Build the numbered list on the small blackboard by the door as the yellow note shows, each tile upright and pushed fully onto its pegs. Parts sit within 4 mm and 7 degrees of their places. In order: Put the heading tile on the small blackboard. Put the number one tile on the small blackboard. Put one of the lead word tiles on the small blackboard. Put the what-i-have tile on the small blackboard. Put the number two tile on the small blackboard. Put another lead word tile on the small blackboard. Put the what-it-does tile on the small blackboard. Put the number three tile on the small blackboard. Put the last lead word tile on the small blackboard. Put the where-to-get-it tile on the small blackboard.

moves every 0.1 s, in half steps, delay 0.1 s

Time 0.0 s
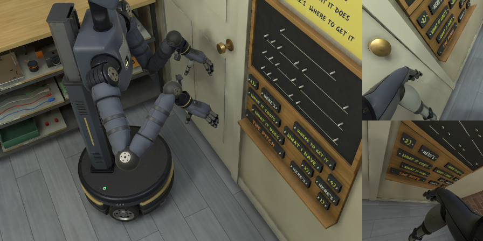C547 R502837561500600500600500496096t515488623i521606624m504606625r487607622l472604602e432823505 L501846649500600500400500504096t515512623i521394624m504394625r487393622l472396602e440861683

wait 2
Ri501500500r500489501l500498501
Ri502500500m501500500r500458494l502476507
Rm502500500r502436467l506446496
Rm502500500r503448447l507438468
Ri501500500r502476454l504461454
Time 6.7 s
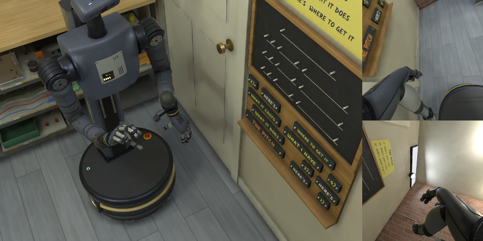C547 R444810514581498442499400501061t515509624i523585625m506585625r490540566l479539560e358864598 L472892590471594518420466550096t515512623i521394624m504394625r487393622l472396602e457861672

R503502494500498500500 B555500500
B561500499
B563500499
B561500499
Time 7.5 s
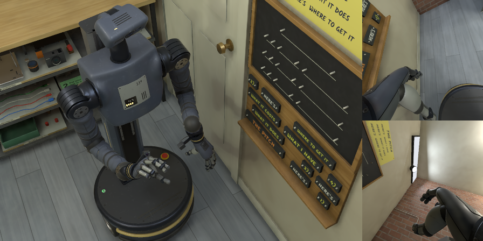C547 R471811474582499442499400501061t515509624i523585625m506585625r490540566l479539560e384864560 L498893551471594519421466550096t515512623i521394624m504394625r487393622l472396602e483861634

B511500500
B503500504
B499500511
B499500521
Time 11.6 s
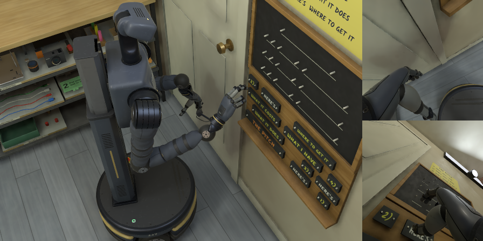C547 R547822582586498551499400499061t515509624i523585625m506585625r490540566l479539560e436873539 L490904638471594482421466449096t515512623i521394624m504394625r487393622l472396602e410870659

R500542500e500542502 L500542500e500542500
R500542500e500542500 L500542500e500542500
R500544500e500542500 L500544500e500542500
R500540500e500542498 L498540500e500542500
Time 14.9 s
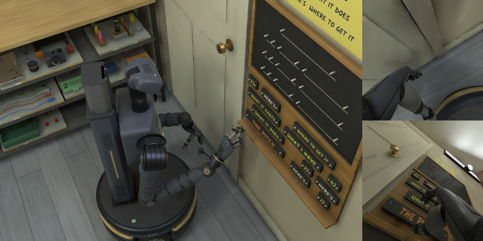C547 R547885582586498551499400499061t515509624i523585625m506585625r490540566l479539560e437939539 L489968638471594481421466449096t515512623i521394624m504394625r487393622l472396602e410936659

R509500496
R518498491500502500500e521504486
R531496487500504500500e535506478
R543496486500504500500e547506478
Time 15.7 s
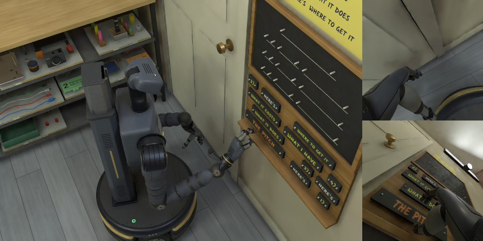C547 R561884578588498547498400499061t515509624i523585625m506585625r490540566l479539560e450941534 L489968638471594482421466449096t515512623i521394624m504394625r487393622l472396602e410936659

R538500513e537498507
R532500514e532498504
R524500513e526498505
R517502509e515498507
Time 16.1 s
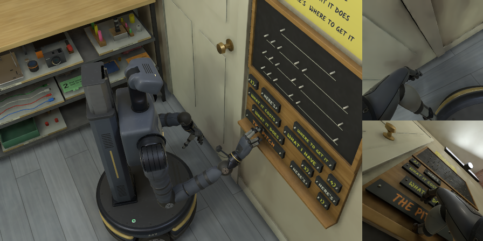C547 R570884581589498546498400499061t515509624i523585625m506585625r490540566l479539560e461940536 L489968638471594482421466449096t515512623i521394624m504394625r487393622l472396602e410936659

R509502506
hold
R500500500
hold
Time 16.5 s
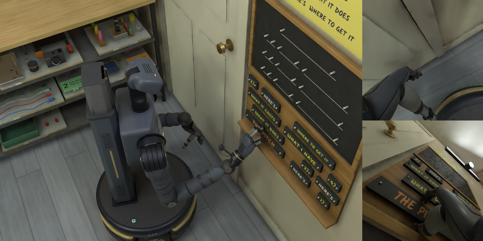C547 R572884582589498546498400500061t515509624i523585625m506585625r490540566l479539560e462940536 L489968638471594481421466449096t515512623i521394624m504394625r487393622l472396602e410936659

Rt500504500i500496500m500496500
Rt500512500i500488500m500488500
Ri500488500m500488500
Rt500511500i500488500m500488500
Rt500500499i500499500m500499500
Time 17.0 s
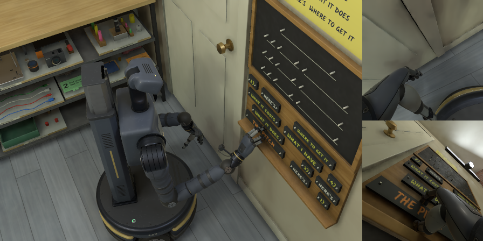C547 R572884582589498546498400500043t515518625i524576625m506576626r490540566l479539560e462940536 L489968638471594481421466449096t515512623i521394624m504394625r487393622l472396602e410936659

Rt501514497i499493498m500494497r500501498l500501498
Rt502528492i498487497m499488495r500500497l500500497
Rt503535489i498482496m499483494
Rt503533489r500500497l501500497
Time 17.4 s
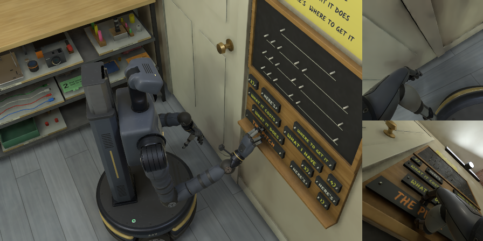C547 R572884582589498546498400499039t515521624i523574625m506575625r490540564l479539558e462940537 L489968638471594481421466449096t515512623i521394624m504394625r487393622l472396602e410936659

Rt504536488i499479495m499480494r500500497
Rl501501498
Rr500500497l500500498
Rl500500498
Rt503534489i498482495m500483494r500501497l500500498
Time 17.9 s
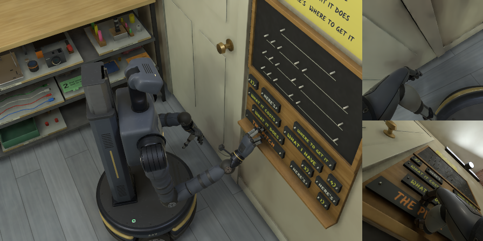C547 R572884582589498546498400499038t515521624i524573625m506574625r490540560l479540554e462940536 L489968638471594481421466449096t515512623i521394624m504394625r487393622l472396602e410936659

R496500497t503532489l500501498
R491498494t503532490i498483496r500501498
R483498491t503531490m499484495
R477498490r499501499l500501499
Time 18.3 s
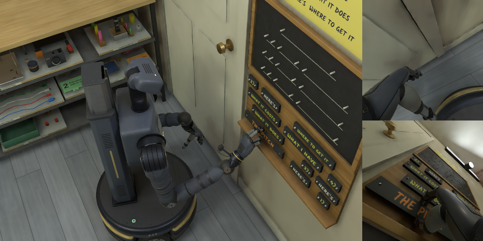C547 R570884581589498546499400499038t515520624i524573625m506573625r490541557l479541552e460940535 L489968638471594481421466449096t515512623i521394624m504394625r487393622l472396602e410936659

R472498487
R471496482
R475480479t503531491m500485495r500501499
R482460478
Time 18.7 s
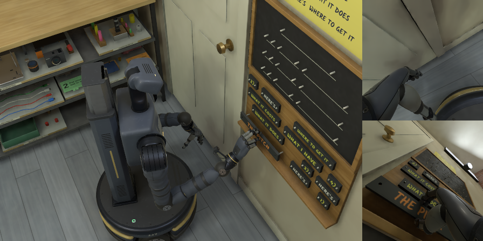C547 R565883578589499546499400500038t515520624i524573625m506573625r490542557l478541551e456941533 L489968638471594481421466449096t515512623i521394624m504394625r487393622l472396602e410936659

R492434476500500500500t503530491i498484496r500502499
R502412476
R509400475
R511396474
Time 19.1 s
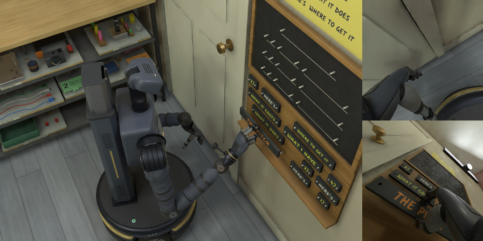C547 R564868573589499546499400499038t515520624i523573625m506573625r490543556l478541551e463939521 L489968638471594481421466449096t515512623i521394624m504394625r487393622l472396602e410936659

R511394474
R513394472
R513394472
R513394474
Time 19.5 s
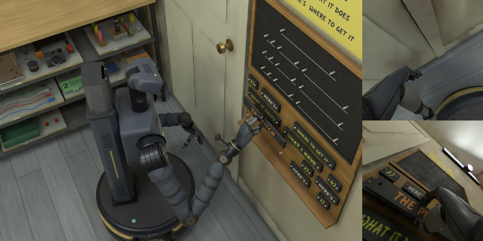C547 R567845567589499546499400499038t515520624i523573625m506573625r490543556l478541551e484929505 L489968638471594481421466449096t515512623i521394624m504394625r487393622l472396602e410936659

R513394474
R513394474e573406448
R511394472
R511394472
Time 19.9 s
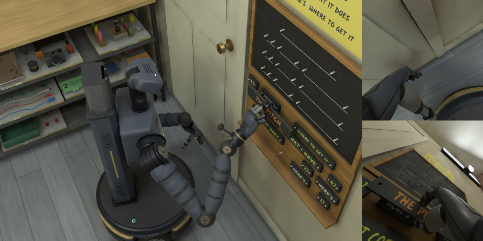C547 R570820561589499546499400499038t515520624i523573625m506573625r490543556l478541551e506905490 L489968638471594482421466449096t515512623i521394624m504394625r487393622l472396602e410936659

R513394474
R513394474
R511394474
R511394474
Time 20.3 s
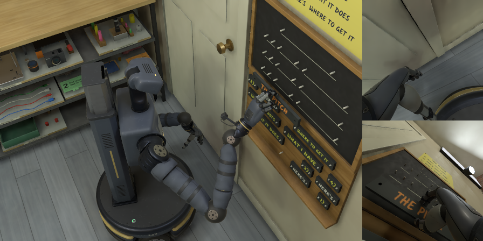C547 R573800556589499546499400499038t515520624i523573625m506573625r490543556l478541551e513890486 L489968638471594482421466449096t515512623i521394624m504394625r487393622l472396602e410936659

R513394474
R513394472
R513394472e510408492
R513394474
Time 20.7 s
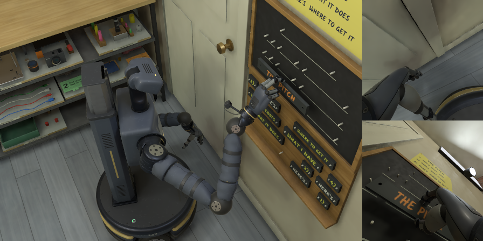C547 R576777550589499546499400499038t515520624i523573625m506573625r490543556l478541551e518870483 L489968638471594482421466449096t515512623i521394624m504394625r487393622l472396602e410936659

R513394474
R513394476
R513396476
R516400479
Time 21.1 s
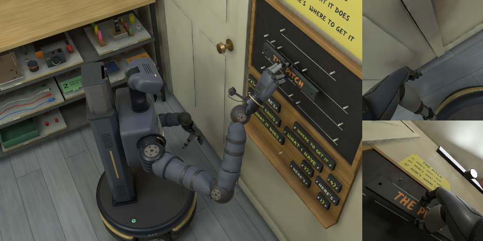C547 R579755544589499546499400499038t515520624i523573625m506573625r490543556l478541551e519851484 L489968638471594482421466449096t515512623i521394624m504394625r487393622l472396602e410936659

R521414484
R524432492
R524458500t502531490i499484496
R521480506
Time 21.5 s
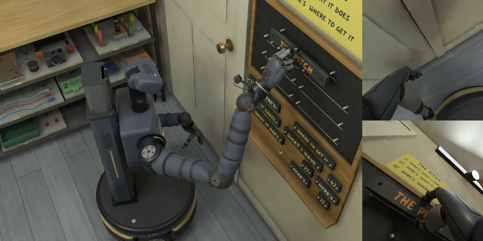C547 R583738541589499546499400499038t515520624i523573625m506573625r490543556l478541551e519835490 L489968638471594482421466449096t515512623i521394624m504394625r487393622l472396602e410936659

R513494505
hold
hold
R500500500
hold
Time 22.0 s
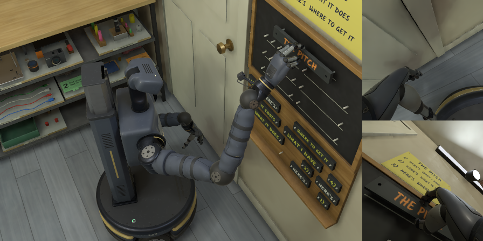C547 R586736542589498546499400499038t515520624i524573625m506573625r490543556l478541551e520833492 L489968638471594481421466449096t515512623i521394624m504394625r487393622l472396602e410936659

R504498503502500502500
R505496505
R505496505
R505500505
R508500503
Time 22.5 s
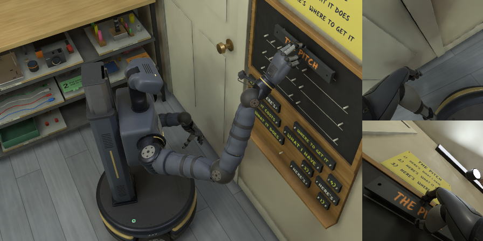C547 R587736543589499546500400499038t515520624i524573625m506573625r490543556l478541551e520832494 L489968638471594481421466449096t515512623i521394624m504394625r487393622l472396602e410936659

R508500503
hold
hold
hold
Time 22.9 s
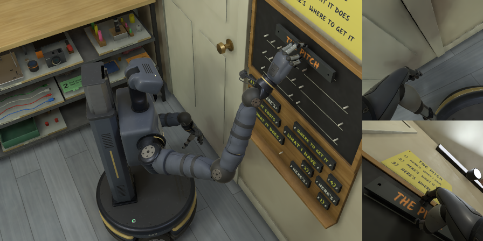C547 R588736543589499546500400499038t515520624i524573625m506573625r490543556l478541551e521832494 L489968638471594481421466449096t515512623i521394624m504394625r487393622l472396602e410936659

R506500501
R509500504
R513500505
R513500505
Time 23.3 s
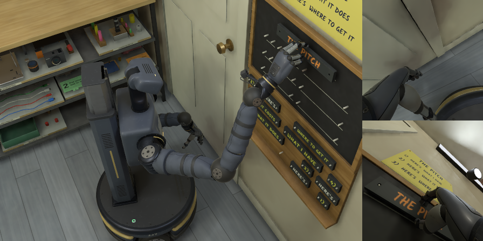C547 R589736544589499546500400499038t515520624i524573625m507573625r490543556l478541551e521832495 L489968638471594481421466449096t515512623i521394624m504394625r487393622l472396602e410936659

R511500504
R509500504
Rt503530491
hold
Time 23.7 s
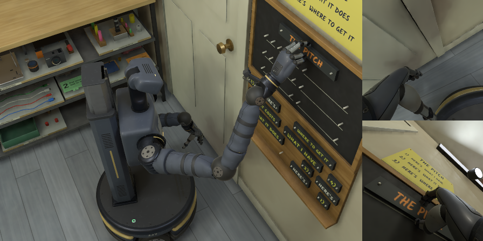C547 R591736545589499546500400499038t515520624i524573625m507573625r490543556l478541551e521831496 L489968638471594482421466449096t515512623i521394624m504394625r487393622l472396602e410936659

hold
Rt501516497i499492499m500493498
R500502498t499500500i500500501m500499500
Rt500499500i500502500m500501500
R500502498t500497500i500502500m500503500
R498500498t500497500i500503500m500503500
Rt500492500i500508500m500507500r500499502l500499502
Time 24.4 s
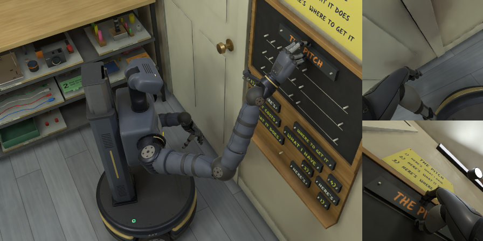C547 R591736545589499546500400499044t515517624i524576626m507576625r490543556l478541551e521831496 L489968638471594481421466449096t515512623i521394624m504394625r487393622l472396602e410936659

Rt500490500i500511500m500510500r500498505l500499504
Rt500493500i500507500m500507500r500499504l500499503
Rr500497504l501499505
Rr500498504
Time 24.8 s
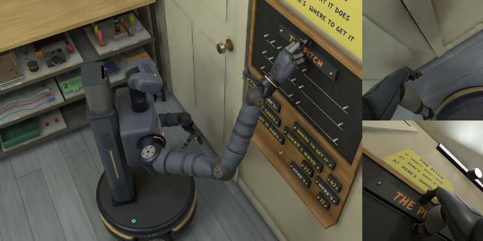C547 R591736545589499546500400499062t515508625i524585626m507585625r490542560l478540555e521831496 L489968638471594481421466449096t515512623i521394624m504394625r487393622l472396602e410936659

R498500500l501499504
R494500499l500500502
R489500494r500500502
R479500490l500500501
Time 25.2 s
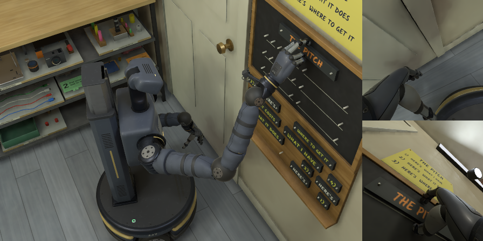C547 R590736544589499546500400499062t515508624i524585626m507585625r490540564l479539559e521832496 L489968638471594481421466449096t515512623i521394624m504394625r487393622l472396602e410936659

R474502487
R471514480r500501501
R473530471e484528456
R485556463e480548445
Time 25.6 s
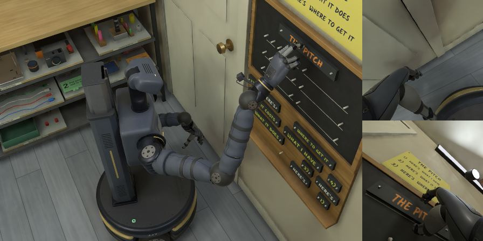C547 R584738541589499545499400499062t515508624i524585626m507585625r490540565l478539560e520834492 L489968638471594481421466449096t515512623i521394624m504394625r487393622l472396602e410936659

R497580461e478564443
R511596461
R517600462
R519600463
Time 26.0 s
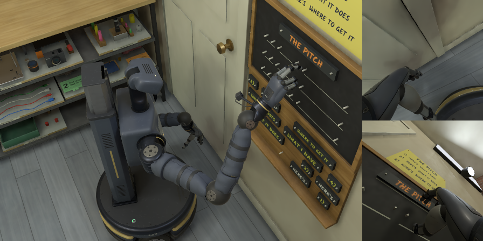C547 R585758531589499545499400498062t515508624i524585626m507585625r490540566l478539560e514851478 L489968638471594481421466449096t515512623i521394624m504394625r487393622l472396602e410936659

R519602463
R519602463
R519602461
R519600463
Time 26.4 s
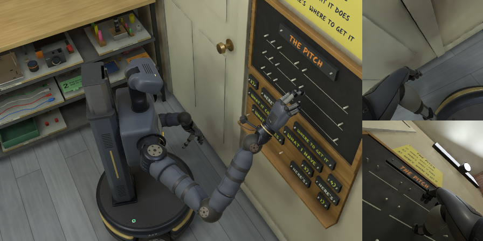C547 R589780523589499546499400498062t515508624i524585626m507585625r490540566l478539560e505866469 L489968638471594481421466449096t515512623i521394624m504394625r487393622l472396602e410936659

R521602463
R521602463
R521602461
R519602461
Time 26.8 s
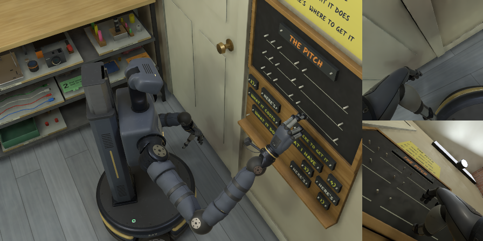C547 R593799516589499546499400499062t515508624i524585626m507585625r490540566l478539560e499875466 L489968638471594481421466449096t515512623i521394624m504394625r487393622l472396602e410936659

R519602461
R519602463
R521600463
R521602463
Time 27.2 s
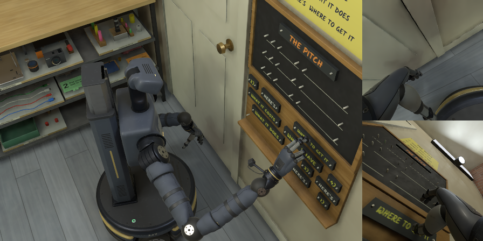C547 R597821508589499546499400499062t515508624i524585626m507585625r490540566l478539560e491884464 L489968638471594481421466449096t515512623i521394624m504394625r487393622l472396602e410936659

R519602463
R519602463
R521600461
R521602461
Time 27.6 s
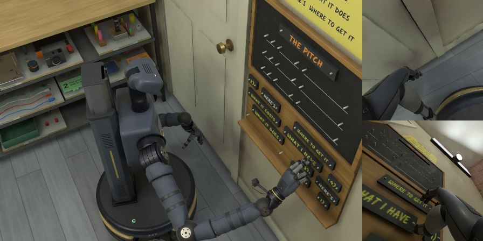C547 R601843499589499546499400499062t515508624i524585626m507585625r490540566l478539560e486890463 L489968638471594481421466449096t515512623i521394624m504394625r487393622l472396602e410936659

R519602463
R519602463
R521600463498502500500
R525598466
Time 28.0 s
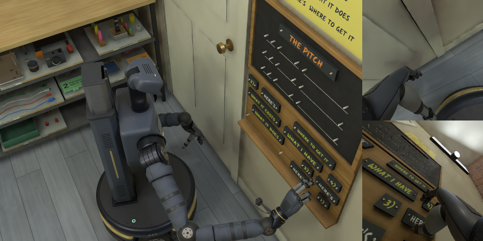C547 R605865491589499546499400499062t515508624i524585626m507585625r490540566l478539560e486895466 L489968638471594481421466449096t515512623i521394624m504394625r487393622l472396602e410936659

R529590473500500500500
R535570486
R541546499
R539522509
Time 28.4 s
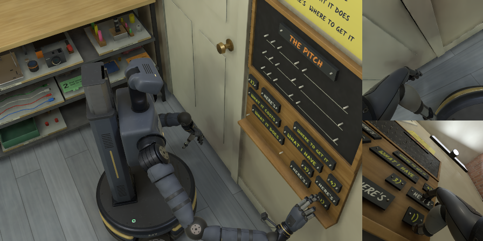C547 R612883487589498545499400499062t515508624i524585626m507585625r490540566l478539560e493899473 L489968638471594482421466449096t515512623i521394624m504394625r487393622l472396602e410936659

R532506514
R524500513
R517500509
R509500504
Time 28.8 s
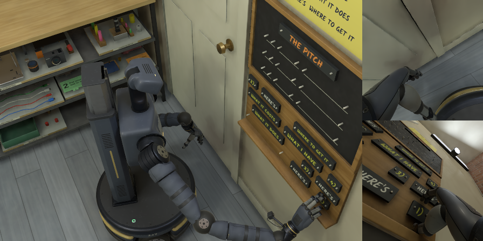C547 R618884489589499545499400499061t515509625i524585626m507585625r490540566l478539560e501899479 L489968638471594482421466449096t515512623i521394624m504394625r487393622l472396602e410936659

Rt501499500
hold
R500500500
Rt500503500i500498500m499496500
R502500500t500511500i500490500m499488500
Rt500511500m500488500
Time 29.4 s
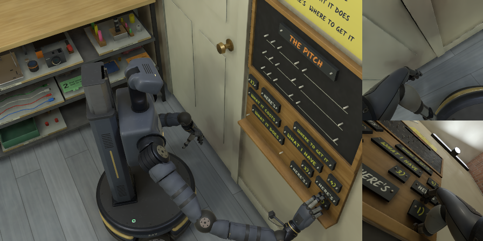C547 R619884489589499545499400499060t515509625i524585626m507584626r490540566l478539560e502898480 L489968638471594481421466449096t515512623i521394624m504394625r487393622l472396602e410936659

R502498500t500511500i500489500m500488500
Rt500509500m500500499
Rt500499499i500498499m500498499
Rt501513497i499492498m500492497r500500499l501500499
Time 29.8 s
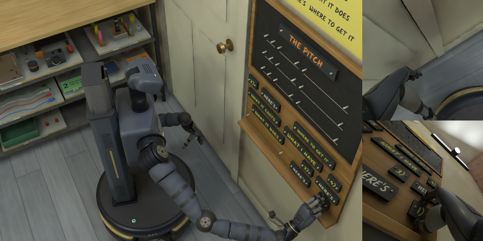C547 R619884489589499545499400499041t515519625i524575626m506575626r490540566l478539560e503898480 L489968638471594481421466449096t515512623i521394624m504394625r487393622l472396602e410936659

Rt502526492i498484496m500483495r500500497l501500497
Rt503537487i498479495m499480493
Ri498480495r500500497
Rt504536487i498479495m499480493r500500497l501500498
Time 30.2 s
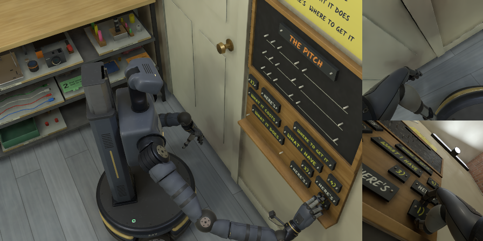C547 R619884489589499545499400499038t515521624i524574625m506574625r490540563l479539557e503898480 L489968638471594481421466449096t515512623i521394624m504394625r487393622l472396602e410936659

Rl501500498
R494500497r500500497l500500498
R491498496t503534489i498480495r500500497l500500498
R483498491t503532489i498481495m499481494l500500498
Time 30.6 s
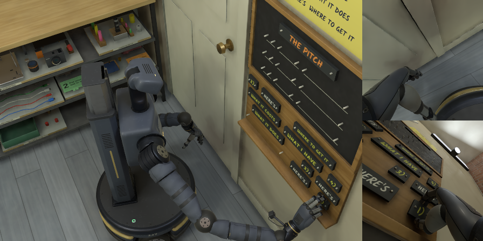C547 R618884489589499545499400499038t515521624i524574626m507574625r490540560l479539555e502898480 L489968638471594481421466449096t515512623i521394624m504394625r487393622l472396602e410936659

R479500490t503531490i498482495m499482494r500501497l500501498
R472500487t503529491i498484496m499484495l500501498
R468496486t502528492i498485496
R464484497t502527493m500486496r499501499l500501499
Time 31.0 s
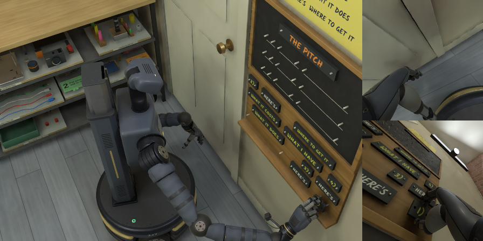C547 R613884486589499545499400499038t515520624i524573625m506573625r490541557l479540552e495899475 L489968638471594482421466449096t515512623i521394624m504394625r487393622l472396602e410936659

R463466513i498486497
R463446534r500502499l500501499
R464428550t503528492
R464420561t503529492
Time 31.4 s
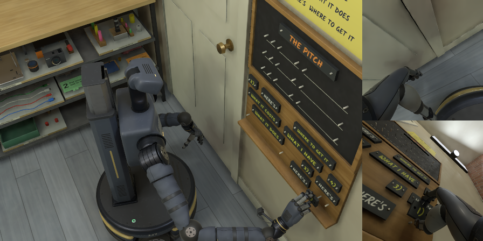C547 R606875491589499545499400499038t515519624i524573625m507573625r490542556l478541551e488899470 L489968638471594482421466449096t515512623i521394624m504394625r487393622l472396602e410936659

R466416565t503530491i499485496m499485495
R465414567t503532490i498484496
R465414567m499484495
R465416567
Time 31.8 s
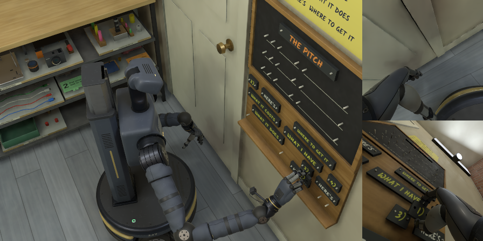C547 R598857505589499545499400499038t515520624i524573625m507573625r490543556l478541551e482899467 L489968638471594482421466449096t515512623i521394624m504394625r487393622l472396602e410936659

R465416567
R465414567
R465414567
R465414567
